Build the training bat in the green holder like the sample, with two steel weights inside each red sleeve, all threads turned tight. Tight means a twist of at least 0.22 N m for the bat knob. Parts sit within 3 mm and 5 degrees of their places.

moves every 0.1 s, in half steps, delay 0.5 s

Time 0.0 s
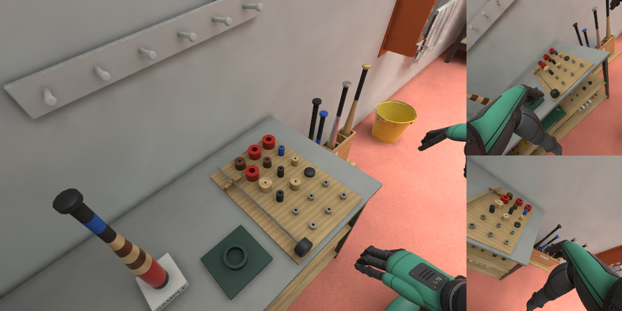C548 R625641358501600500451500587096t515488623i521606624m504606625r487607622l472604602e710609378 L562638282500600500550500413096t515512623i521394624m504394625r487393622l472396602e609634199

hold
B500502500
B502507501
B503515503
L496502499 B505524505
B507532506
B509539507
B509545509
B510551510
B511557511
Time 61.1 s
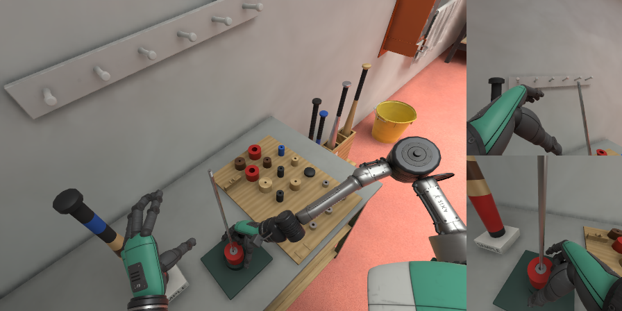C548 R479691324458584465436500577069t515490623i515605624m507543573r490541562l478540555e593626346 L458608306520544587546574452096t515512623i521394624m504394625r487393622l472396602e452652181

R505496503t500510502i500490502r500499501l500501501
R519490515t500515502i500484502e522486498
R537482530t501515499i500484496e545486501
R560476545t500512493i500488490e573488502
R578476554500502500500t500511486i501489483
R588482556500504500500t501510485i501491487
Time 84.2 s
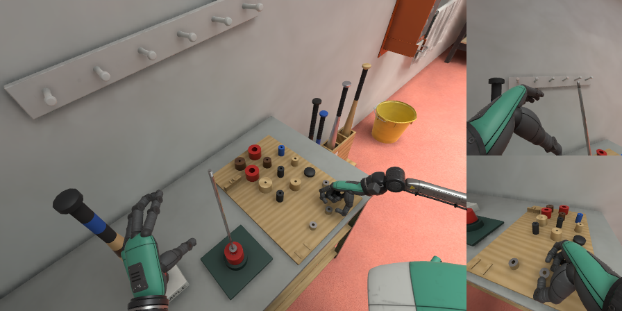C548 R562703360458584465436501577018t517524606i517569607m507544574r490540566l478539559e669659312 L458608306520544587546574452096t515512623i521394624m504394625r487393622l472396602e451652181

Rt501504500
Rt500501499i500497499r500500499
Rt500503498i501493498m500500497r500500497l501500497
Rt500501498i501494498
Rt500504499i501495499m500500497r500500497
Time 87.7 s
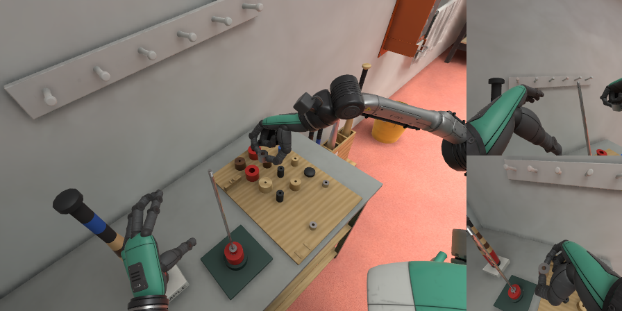C548 R501607346458584465436500577010t517529607i518563608m507545563r490543556l478542551e610606337 L458608306520544587546574452096t515512623i521394624m504394625r487393622l472396602e451652182

R460476454
R479488473
R494494489
R500498500500500502500
R500498500
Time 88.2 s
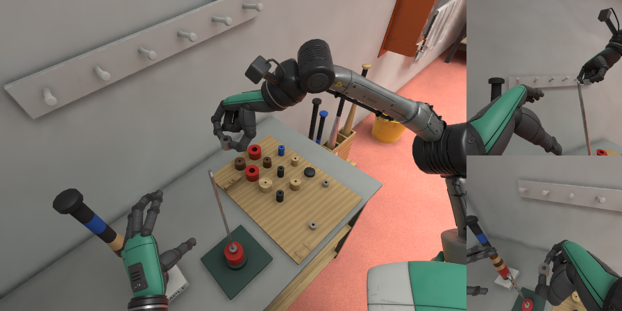C548 R483587335458584465436500577010t517529607i518563608m507545563r490543556l478542551e587596326 L458608306520544587546574452096t515512623i521394624m504394625r487393622l472396602e451652182

hold
hold
hold
hold
R503498481e507492493
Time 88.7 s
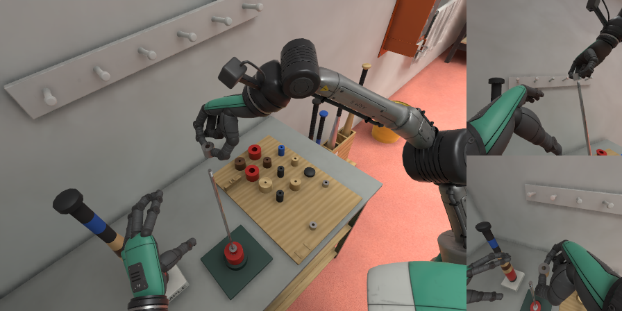C548 R479585330458584465436500577010t517529607i518563608m507545563r490543556l478542551e584595324 L458608306521544587546574452096t515512623i521394624m504394625r487393622l472396602e451652182

R502498463e511488490
R501496455
R502498461
R502504477
R501508492
R500512500
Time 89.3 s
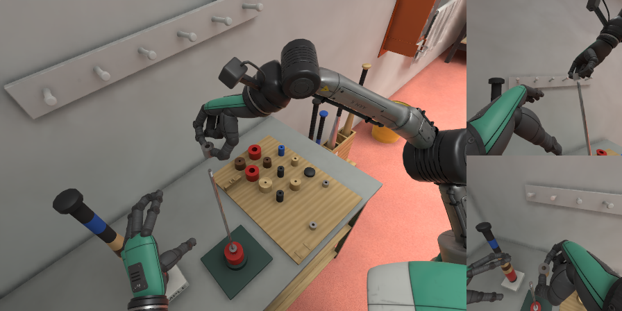C548 R479585328458584465436500577010t517529607i518563608m507545563r490543556l478542551e586594322 L458608306521544587546574452096t515512623i521394624m504394625r487393622l472396602e451652182

R500514500
R502514500
R502514498
hold
hold
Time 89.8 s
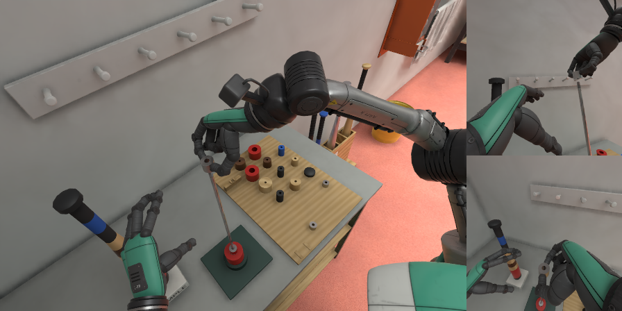C548 R479586322458584465436500577010t517529607i518563608m507545563r490543556l478542551e587593322 L458608306521544587546574452096t515512623i521394624m504394625r487393622l472396602e451652182

hold
R500520500
R502546500
R502574502
R502598502e532522531
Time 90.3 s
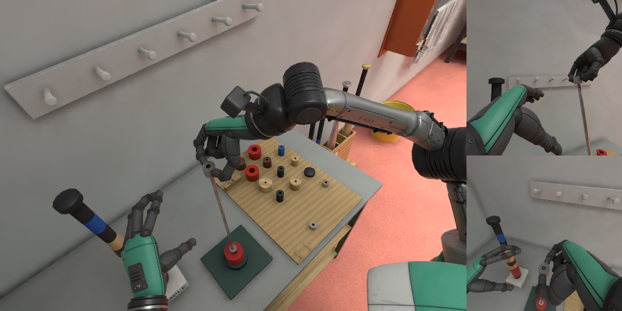C548 R479589322458584465436500577010t517529607i518563608m507545563r490543556l478542551e588594324 L458608306520544587546574452096t515512623i521394624m504394625r487393622l472396602e451652182

R498610500t500508497i502491497e532524531
R500606500t501506498e527524528
R502604498t501504499i500497500e520524525
R502602500t501504499i500497500e516524522
R502562500t500504499i500496499
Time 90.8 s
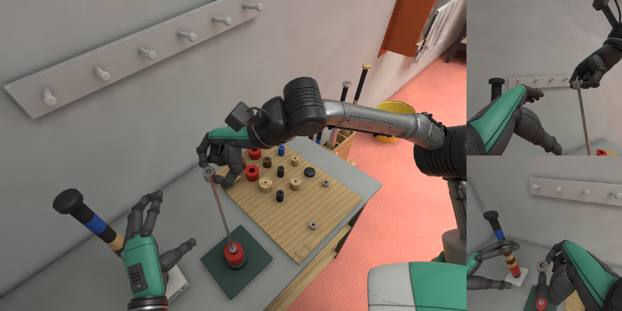C548 R479600322458584465436500577005t517532605i519558605m507545563r490543556l478542551e593598329 L459608306521544587546574452096t515512623i521394624m504394625r487393622l472396602e451652182

Rt499497503i499503504m500499505r500499505l501498504
R500498500t499502503i499500503m500499511r500498510l501497509
Ri500499502r500498509
Rt500504501
Rt501502499
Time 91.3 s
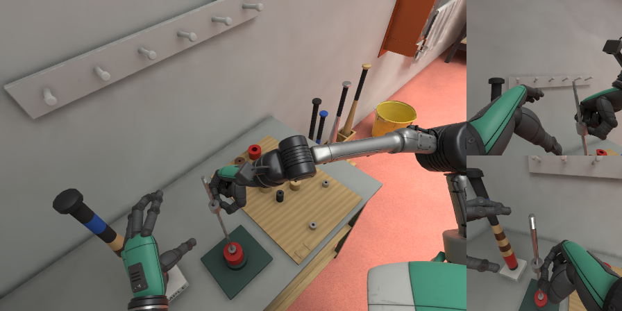C548 R479627322458584465436500577000t518540603i520551604m507545563r490543556l478542551e598603335 L458608306520544587546574452096t515512623i521394624m504394625r487393622l472396602e451652182

Rt501503498i500497499r500500499
Rt501498504i499503506r500500499l500500499
Rt500482515i497522516
Rt497464518i494542516r500500501
Rt497457511i497545507l500500501
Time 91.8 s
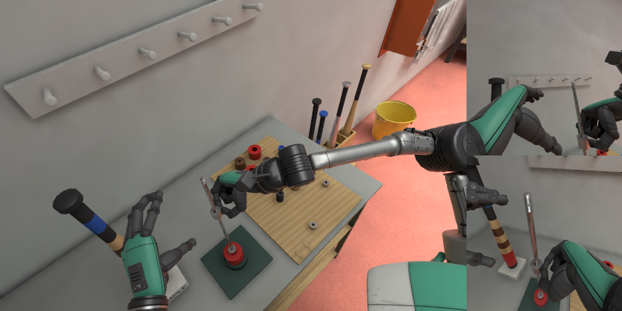C548 R479628322458584465436500577000t517540607i519552608m507544574r490540566l479539559e598603335 L458608306521544587546574452096t515512623i521394624m504394625r487393622l472396602e451652182

Rt500467501i500528498
Rt501482497i502512497
Rt500492498i501504499
hold
hold
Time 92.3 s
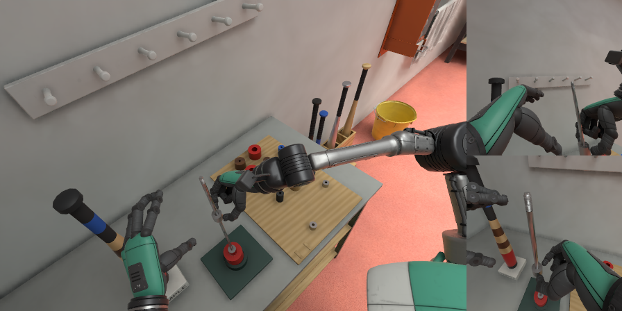C548 R479627322458584465436500577036t516514625i514586627m507544574r490540566l479539559e598603335 L458608306520544587546574452096t515512623i521394624m504394625r487393622l472396602e451652182

hold
hold
R516492513t500504502i500490502
R536486531t500510502
R556482554500502500500t500513501i500492501
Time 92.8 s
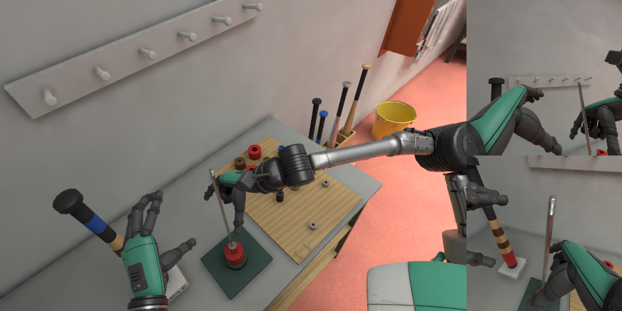C548 R479627322458584466436500577072t515487623i515606624m507544574r490540566l479539560e598603335 L458608306520544587546574452096t515512623i521394624m504394625r487393622l472396602e451652182

R562486571500504500500t500505501i500495500
R553508584500510500500e553524515
R537534589500516500500t500500499e541524513
R521554590500520500500e527526514
R513562589500520500500t500503500e516526513
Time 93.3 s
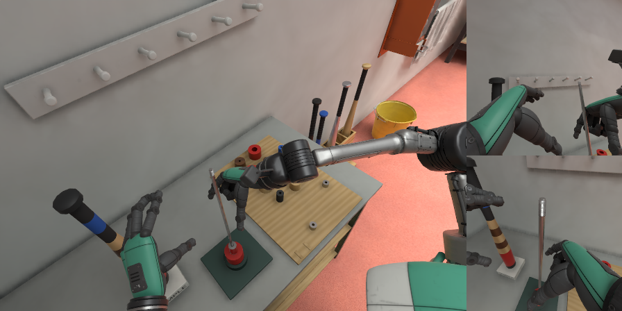C548 R483626326458584466436500577061t515494624i515596626m507544574r490540566l479539560e604605337 L458608306521544587546574452096t515512623i521394624m504394625r487393622l472396602e451652182

R509564588500520500500t500501500i500497500e508524513
R509564590500522500500t500506501i500492501m500500498r500500498l500501498e504522512
R509564588500522500500t500501500i500499500m499500500r499500500l500501500e502518510
R509564588500522500500i500504500r500500501e498520511
R509562588500522500500t500498499r500500501l501500501
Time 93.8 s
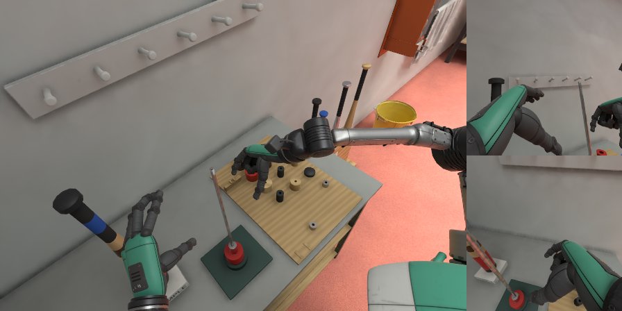C548 R494632348454584471446500584054t515499625i515592626m507544574r490540566l479539560e614612341 L458608306520544587546574452096t515512623i521394624m504394625r487393622l472396602e451652182

R509566588500522500500m500500501
R509566588500522500500
R509564588502522500500
R509564588502522500500
R509564588500522500500
